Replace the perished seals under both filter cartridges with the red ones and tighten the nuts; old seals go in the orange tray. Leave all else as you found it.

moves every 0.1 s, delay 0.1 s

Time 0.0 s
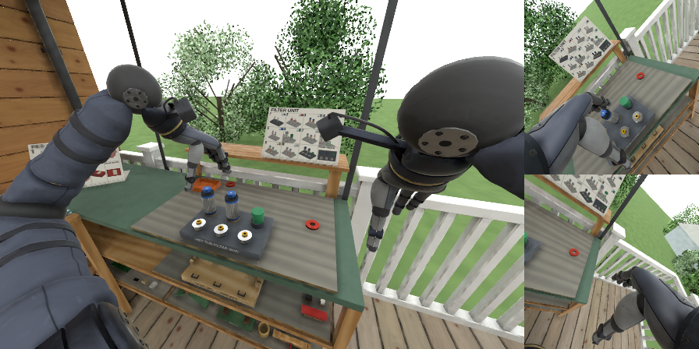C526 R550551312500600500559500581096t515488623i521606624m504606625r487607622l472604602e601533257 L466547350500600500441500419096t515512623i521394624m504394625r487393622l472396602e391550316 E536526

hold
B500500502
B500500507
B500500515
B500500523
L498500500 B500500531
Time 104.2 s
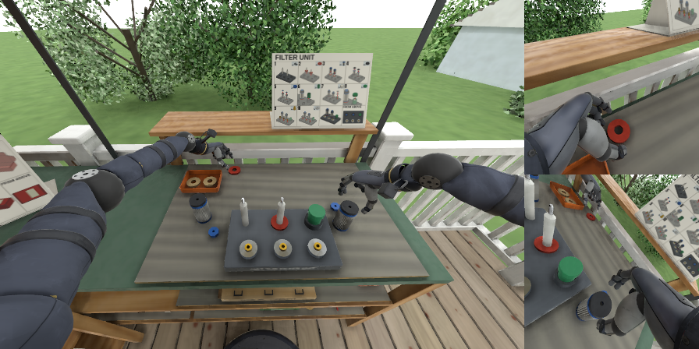C542 R570605339500600500455500589068t515506624i524588625m506589625r490540566l479539559e634552257 L463622412553585494490500401045t515495624i515412626m506457574r490459566l478461559e411567314 E503542

L504511503
R499499500
hold
hold
R500510499 L500509500500499500500
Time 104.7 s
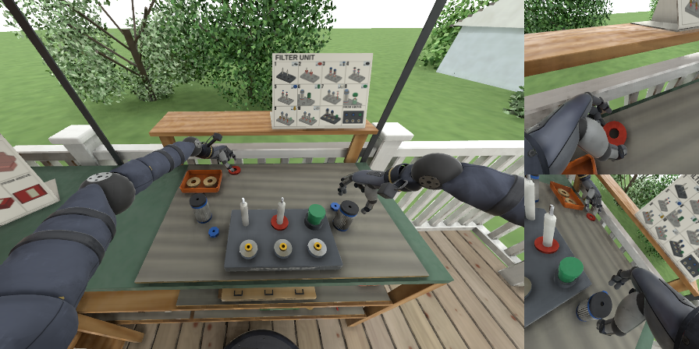C542 R570605339500600500455500589068t515506624i524588625m506589625r490540566l479539559e634552257 L465626413554584497494500400045t515495624i515412626m506457574r490459566l478461559e416570315 E503542

R499519499 L500518500
R499525500 L500520500
R500526500 L500515501
R500522499 L500510501
R500514500 L500508499
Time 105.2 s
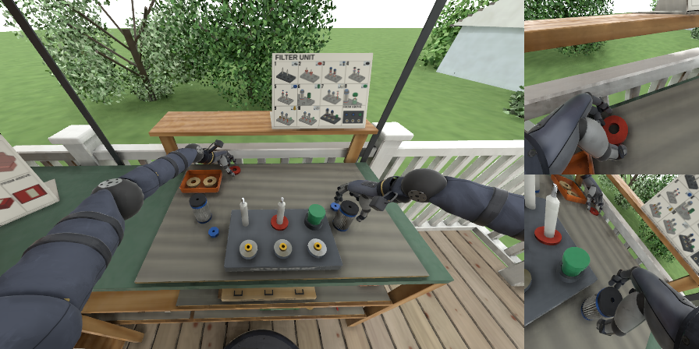C542 R570616339500600500455500589068t515506624i524588625m506589625r490540566l479539559e634555258 L465634413555584497495500400045t515495624i515412626m506457574r490459566l478461559e419575315 E503542

R500507500
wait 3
Lt499501500
hold
R500500501 Li500501499
hold
L500502500t498501500
hold
Li500499501
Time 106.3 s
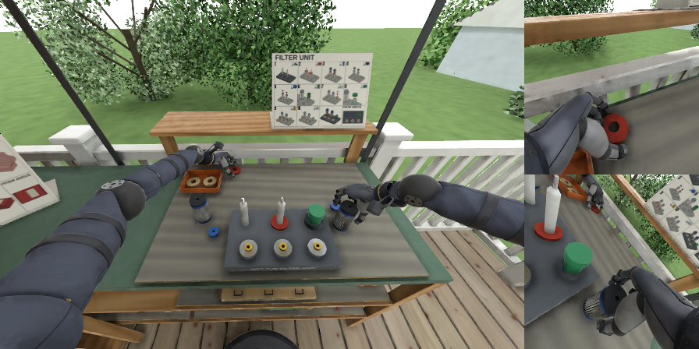C542 R569618339500600500455500589068t515506624i524588625m506589625r490540566l479539559e634556259 L465635413555584497495500400045t516494624i515412625m506457574r490459566l478461559e420576315 E503542

Lt498497500i500506501
L500501500t499489500i500514500
Li500512500
Lt500489500i500505500
Lt499500500i500502500
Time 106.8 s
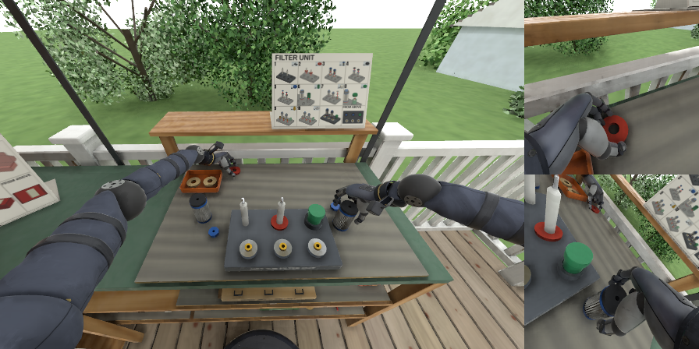C542 R569618339500600500455500589068t515506624i524588625m506589625r490540566l479539559e634556259 L465635413555584497495500400035t516489625i515421626m506457574r490459566l478461559e420576316 E503542

Lt499496499i500507499m500500498r500500498l501500499
Lt500492499i501512498m500500497r500500497l501500497
L500501500t500490499m500500497
Lt500487499i501512499m500500497r500500497
L499499500m500500497r500500497l500500498
L500493499m500500497l500500498
L500485498m500500497r500500497l500499498
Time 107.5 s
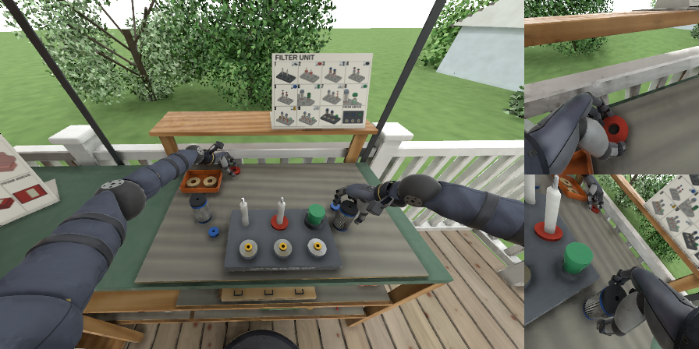C542 R569618339500600500455500589068t515506624i524588625m506589625r490540566l479539559e634556259 L465634413554584497495500400034t515489624i515423625m506456569r491460562l479460556e420575315 E503542

L503476489e474478495
L506472476m500500497r499500497l500499498e463468492
L508469463
L510468455m500500497r500499498l500499498
L512468450
